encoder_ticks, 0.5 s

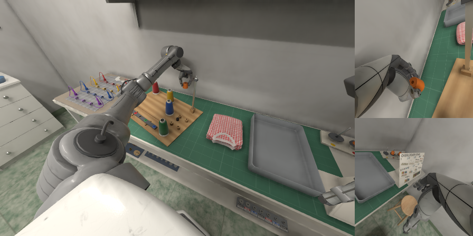R joints 133 59 -93 134 -68 102 -31, 350 -161 322, 0 0 -100, 54 -84 0, 104, tips 9 -10 133, 25 112 135, 7 113 135, -11 113 131. L joints 51 55 -17 67 75 -79 -26, 759 489 135, 0 0 -100, -84 55 0, 29, tips 15 -27 134, 26 -72 135, 7 -73 135, -11 -47 61. Torso joints 650. Base. Camera 119 53 552, 56 45 -70, 62 -78 0
3563,2723,992,3573,1269,3206,1695,104,9,-10,133,25,112,135,7,113,135,-11,113,131,2629,2670,1855,2812,2901,1153,1754,29,15,-27,134,26,-72,135,7,-73,135,-11,-47,61,650,0,0,2048

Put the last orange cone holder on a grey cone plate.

3563,2722,992,3573,1270,3205,1696,104,9,-10,133,25,112,135,7,113,135,-11,113,131,2683,2609,1812,2935,2830,1117,1949,15,15,-41,131,25,-65,134,7,-67,133,-11,-46,61,650,0,0,2048
